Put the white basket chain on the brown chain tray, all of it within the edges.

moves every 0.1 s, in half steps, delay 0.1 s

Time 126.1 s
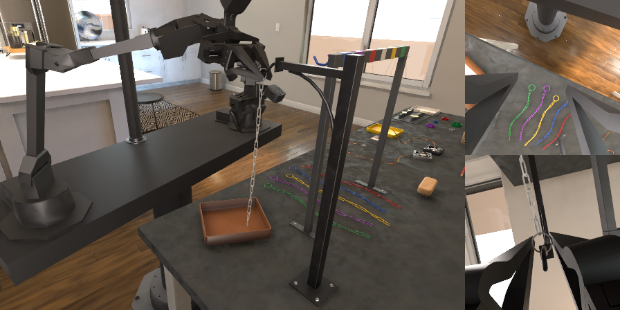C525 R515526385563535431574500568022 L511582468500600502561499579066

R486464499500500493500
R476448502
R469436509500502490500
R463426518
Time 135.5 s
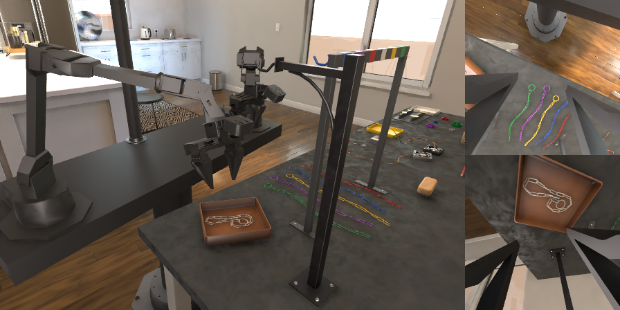C525 R495590399522594474575500566066 L511582468500600502561499579066

done
